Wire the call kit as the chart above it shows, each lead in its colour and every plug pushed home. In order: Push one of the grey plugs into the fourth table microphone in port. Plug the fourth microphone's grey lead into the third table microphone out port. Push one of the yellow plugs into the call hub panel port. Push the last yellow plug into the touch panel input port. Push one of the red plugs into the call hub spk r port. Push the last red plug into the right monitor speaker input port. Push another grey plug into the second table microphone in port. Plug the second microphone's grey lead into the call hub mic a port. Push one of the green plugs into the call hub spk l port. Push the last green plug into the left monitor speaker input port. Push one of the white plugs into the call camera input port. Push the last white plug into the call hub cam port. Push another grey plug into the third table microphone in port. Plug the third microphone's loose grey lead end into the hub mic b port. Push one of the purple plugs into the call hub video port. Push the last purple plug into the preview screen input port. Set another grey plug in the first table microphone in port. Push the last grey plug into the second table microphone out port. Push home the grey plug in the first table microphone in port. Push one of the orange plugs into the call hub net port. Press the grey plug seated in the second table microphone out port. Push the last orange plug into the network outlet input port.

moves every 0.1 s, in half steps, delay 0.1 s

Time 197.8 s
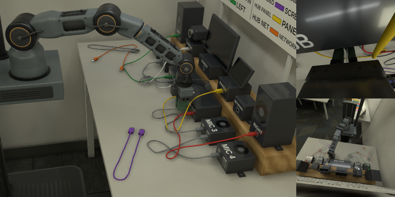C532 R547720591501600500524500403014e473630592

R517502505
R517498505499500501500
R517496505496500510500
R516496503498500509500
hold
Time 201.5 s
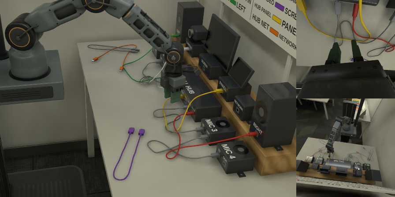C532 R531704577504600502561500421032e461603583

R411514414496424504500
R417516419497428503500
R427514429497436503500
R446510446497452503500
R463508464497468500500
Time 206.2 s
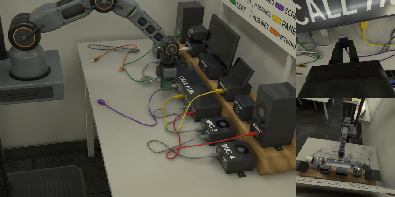C532 R532715622500600500524500403019e466614608

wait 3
R500500497
hold
R501500499
hold
hold
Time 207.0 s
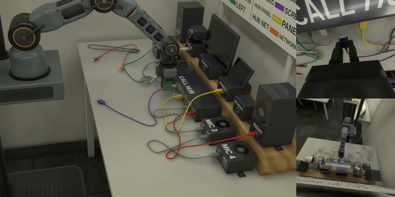C532 R532715622500600500524500403019e466614608

R511516502
R524528506499500499500
R530526508
R529510507
R523502505
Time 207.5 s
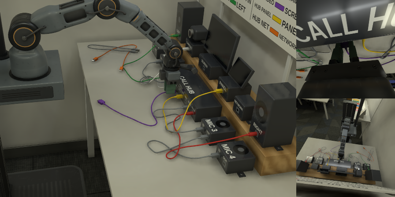C532 R537720623500600500524500403019e469622609

R517500505
hold
R509500502
hold
hold
R511500502501500496500
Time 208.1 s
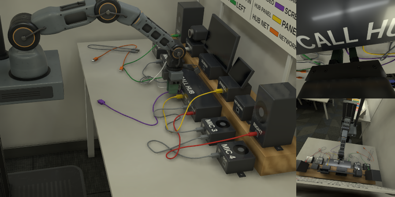C532 R539720624499600500524500403019e470624609

R516502503501500493500
R520502505502500491500
R524502506502500491500
R522498506500500503500
R520496505498500511500
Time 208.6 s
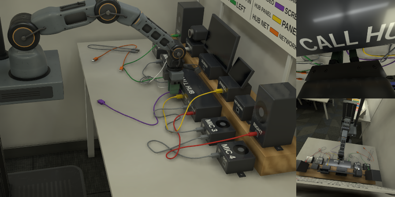C532 R540720624500600500523500403019e470626609

R520496505498498509500
hold
hold
hold
R511500502502500491500
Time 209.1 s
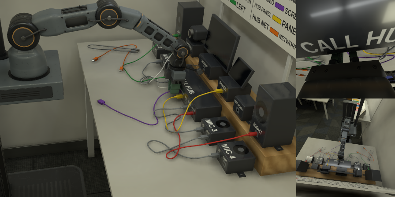C532 R540719624494600498524500403019e471630609

R503502500504500487511
R500500500502500489500
R500500500
hold
hold
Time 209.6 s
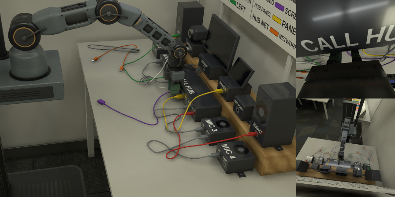C532 R540720624500600500524500403030e470625609

hold
R499496499
R496478499
R491458498500498500500
R480444495500494500500
R466446490500484500503
